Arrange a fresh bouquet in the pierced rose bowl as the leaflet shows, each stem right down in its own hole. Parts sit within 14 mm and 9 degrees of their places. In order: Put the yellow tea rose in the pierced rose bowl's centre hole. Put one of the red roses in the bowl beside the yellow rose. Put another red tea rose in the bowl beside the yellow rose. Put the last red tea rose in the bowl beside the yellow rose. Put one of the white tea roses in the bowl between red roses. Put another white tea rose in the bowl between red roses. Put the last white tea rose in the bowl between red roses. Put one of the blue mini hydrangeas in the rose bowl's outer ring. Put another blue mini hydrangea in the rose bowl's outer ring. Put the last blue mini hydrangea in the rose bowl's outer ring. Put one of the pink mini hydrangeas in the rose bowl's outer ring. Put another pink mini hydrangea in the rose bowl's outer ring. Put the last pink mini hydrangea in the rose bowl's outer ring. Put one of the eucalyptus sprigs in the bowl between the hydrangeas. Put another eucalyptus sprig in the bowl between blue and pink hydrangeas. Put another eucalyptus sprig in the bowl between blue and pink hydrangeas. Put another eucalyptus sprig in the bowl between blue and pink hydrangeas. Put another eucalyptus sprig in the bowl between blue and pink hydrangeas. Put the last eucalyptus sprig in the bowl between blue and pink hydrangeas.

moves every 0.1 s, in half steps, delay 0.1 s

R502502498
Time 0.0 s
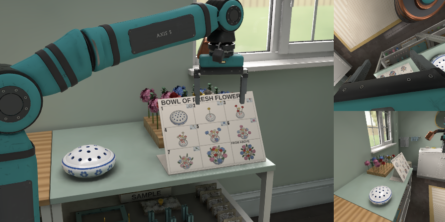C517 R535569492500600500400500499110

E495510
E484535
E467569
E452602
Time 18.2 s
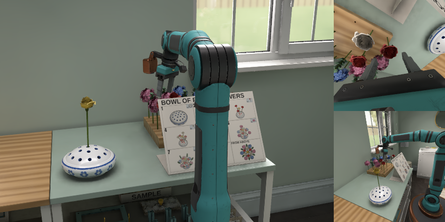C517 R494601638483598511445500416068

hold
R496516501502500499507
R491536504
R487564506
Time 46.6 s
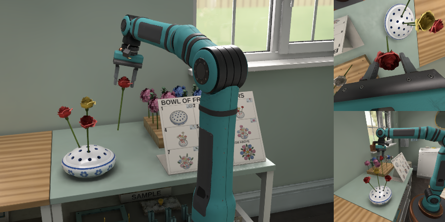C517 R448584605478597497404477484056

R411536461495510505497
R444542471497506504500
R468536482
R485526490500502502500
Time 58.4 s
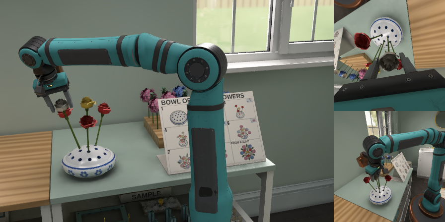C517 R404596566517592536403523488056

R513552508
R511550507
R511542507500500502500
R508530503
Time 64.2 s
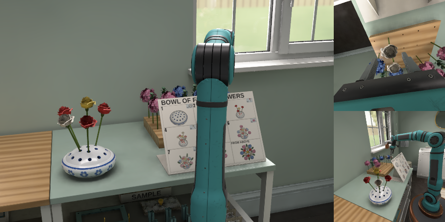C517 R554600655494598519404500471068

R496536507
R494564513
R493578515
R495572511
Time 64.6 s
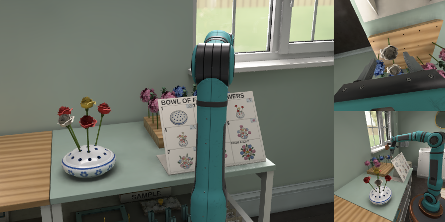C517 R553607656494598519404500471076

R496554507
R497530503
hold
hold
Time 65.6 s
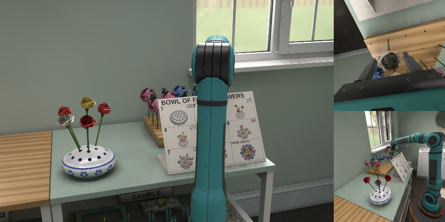C517 R553616658494598519404500471063

hold
R499490496
R499474496500500500497
R499452498
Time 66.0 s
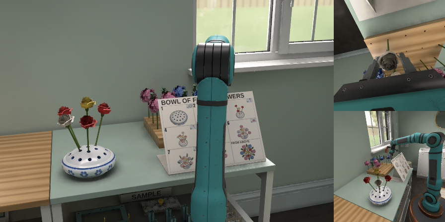C517 R553614658494598519404500471056

R501438498
R495428496
R485424493
R462426487498500499500
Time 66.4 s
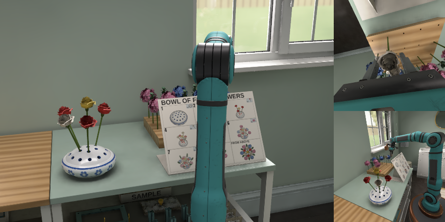C517 R552603658494598519404500471056

R434436478496500499500
R405452467494500498500
R385464459494500498500
R374474454492500498500
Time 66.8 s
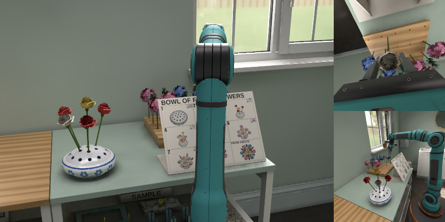C517 R541594654495599516404500471056

R368482454492500498500
R366486454492498500500
R365488455492498500500
R366488453492500500500
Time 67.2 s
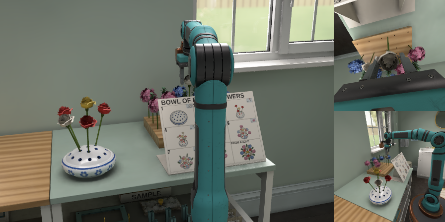C517 R516590646497599512404500471056

R365490455492500500500
R366492453492500500500
R366492453492500500500
R365492455492500500500
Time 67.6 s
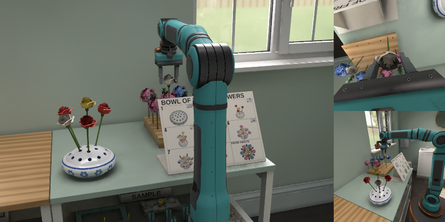C517 R493588638498600507404500471056

R365492455492500500500
R365492455492500500500
R366492453492500500500
R366492453492500500500
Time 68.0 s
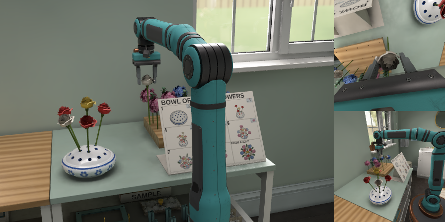C517 R473587632499600503404500471056

R366492453492500500500
R366492453490500499500
R366492451489500501500
R367494449489500501500
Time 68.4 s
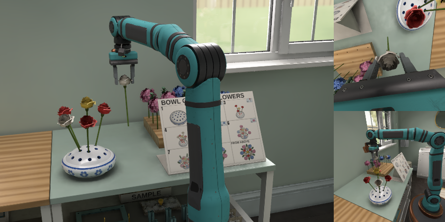C517 R447585623501600498404500471056

R368496447490500499500
R371498442490500499500
R377502438490500499500
R392512436490500499500
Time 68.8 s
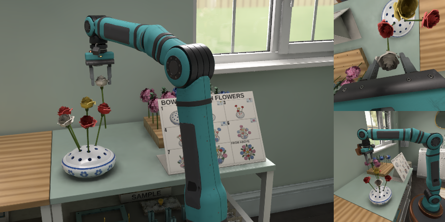C517 R425584614502600492404499471056

R415526441490500499500
R444538452
R472542467
R489532480
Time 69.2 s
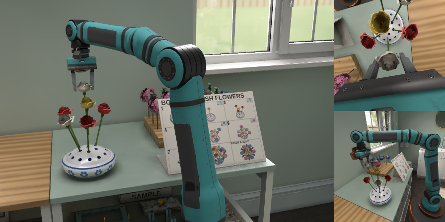C517 R413590605503599488404499471056

hold
hold
R501502496
hold
hold
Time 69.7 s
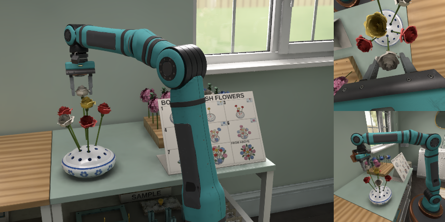C517 R413592604502599488404499471056

R504512495498500499500
R505524491
R506534487
R505538485
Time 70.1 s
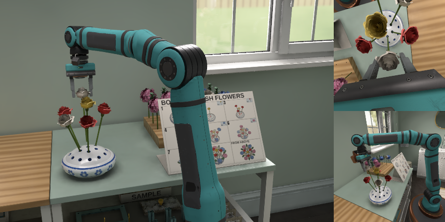C517 R413595603503599487404499471056

R505544483
R506552481
R505550483
R507542485
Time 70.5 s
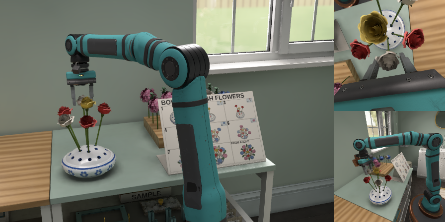C517 R414603601503599487404499471056

R505528489
R502518492
R502510494
hold
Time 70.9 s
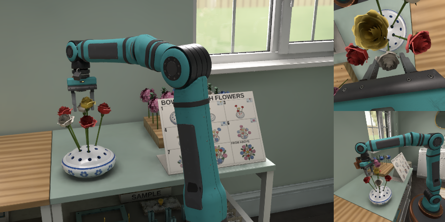C517 R414607600503599487404499471056

hold
R501502496500500500512
hold
hold
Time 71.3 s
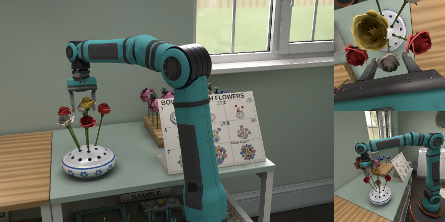C517 R414607599503599487404499471068

hold
R502498499
R501482504
R499464510
R501442519
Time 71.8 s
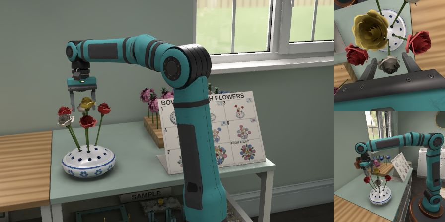C517 R414605600503599487404499471068

R509430526502498501500
R533428537502496501500
R561436548503492503500
R589454557505490504500
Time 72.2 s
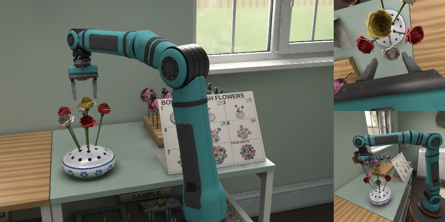C517 R417594605502599487405499470068

R609470565507488504500
R622484565509488503500
R627494565509486503500
R629498565509486504500
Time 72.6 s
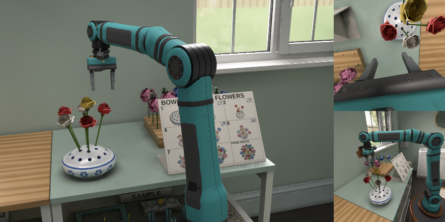C517 R437589618500600492407497462068

R630502564509486504500
R629504565509486504500
R627502563509486504500
R630502563509486504500
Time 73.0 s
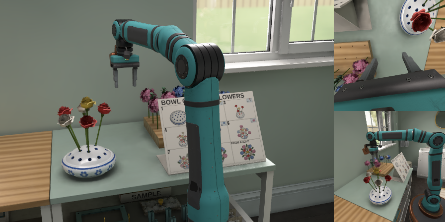C517 R459589629498600496411496454068

R629504564510486503500
R630506563510486503500
R629504564508486502500
R629504565508486502500
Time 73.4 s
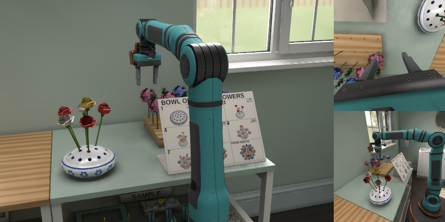C517 R478590639495600500415496448068

R630504564508486503500
R629506563509486504500
R628506564509486504500
R627506564510486503500
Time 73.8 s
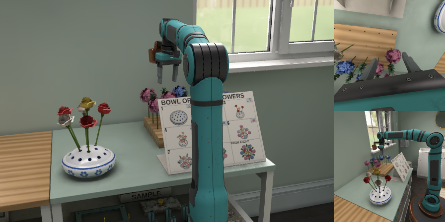C517 R503590652492600505420496440068

R629506565509488502500
R629506563509488502500
R629508564507488504500
R626512565509486505500
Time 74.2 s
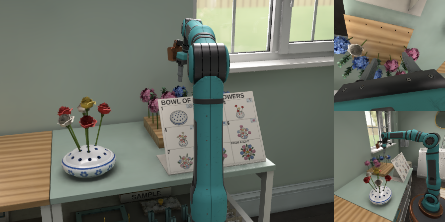C517 R522591661490599508424498435068

R623518566510486504500
R610530560509488502500
R592538552507490501500
R562542537504492501500
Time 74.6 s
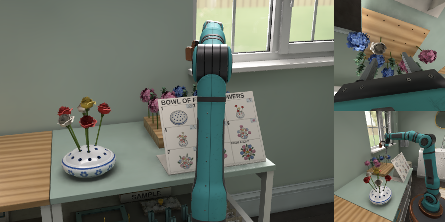C517 R544595674486598512430499428068

R534536523
R512524510
hold
hold
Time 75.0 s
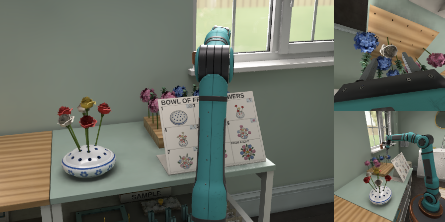C517 R548600677485598513432499427068

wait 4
R497500497
hold
hold
hold
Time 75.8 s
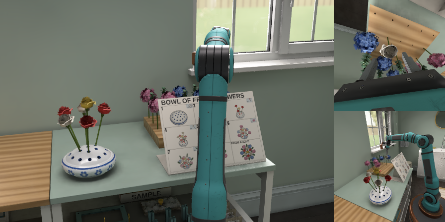C517 R548600677485598513432500427068

R496518501501500499507
R491536505
R486564508
R483576511
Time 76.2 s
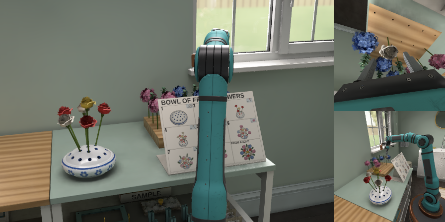C517 R547604678486598514432500427075

R486572508
R490554507
R496530501
hold
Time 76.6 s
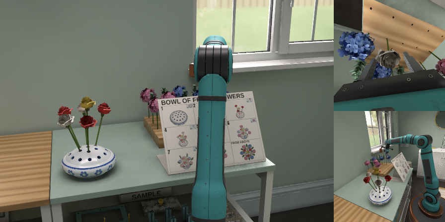C517 R545615680486598514432500427075

hold
hold
R500500497500500500478
hold
hold
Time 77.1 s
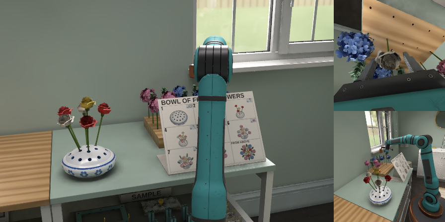C517 R545616680486598514432500427065

hold
R500496497
R500482497
R500464497
R499446499
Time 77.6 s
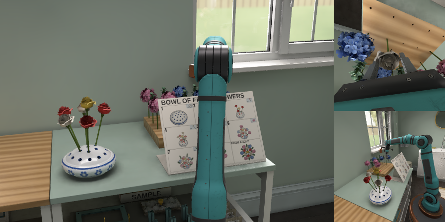C517 R545614680486598514432500427057

R497434497
R493426493
R485424484500502503500
R466430463500504503500
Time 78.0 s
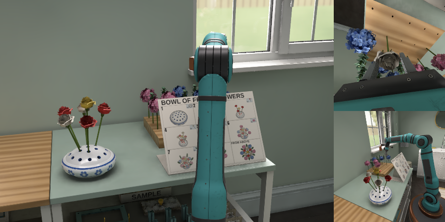C517 R545605679486598514432500427057

R445442442500506506500
R426456422500508506500
R414466408500508508500
R408476402500508508500
